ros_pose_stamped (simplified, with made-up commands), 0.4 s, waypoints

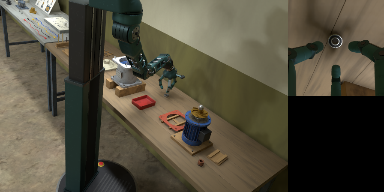R 219 517 62, 0 0 -100, -60 -80 0, 52, tips 0 -34 153, 29 17 152, -30 17 153. Base. Camera 548 -1179 986, -24 83 -51, 93 35 13
pose: {position: {x: 0.2193, y: 0.5166, z: 0.0619}, orientation: {x: -0.949, y: 0.314, z: 0.001, w: 0.001}}
gripper: {position: 0.0520}
thumb: {thumb_x: 0.0000, thumb_y: -0.0344, thumb_z: 0.1528}
index: {index_x: 0.0295, index_y: 0.0170, index_z: 0.1525}
middle: {middle_x: -0.0299, middle_y: 0.0173, middle_z: 0.1530}
base: {forward: 0.0000, left: 0.0000, turn_left: 0.000}

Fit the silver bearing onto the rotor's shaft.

pose: {position: {x: 0.2259, y: 0.5174, z: 0.0142}, orientation: {x: -0.949, y: 0.315, z: 0.001, w: 0.001}}
index: {index_x: 0.0294, index_y: 0.0173, index_z: 0.1524}
middle: {middle_x: -0.0299, middle_y: 0.0175, middle_z: 0.1530}
base: {forward: 0.0001, left: 0.0000, turn_left: 0.000}
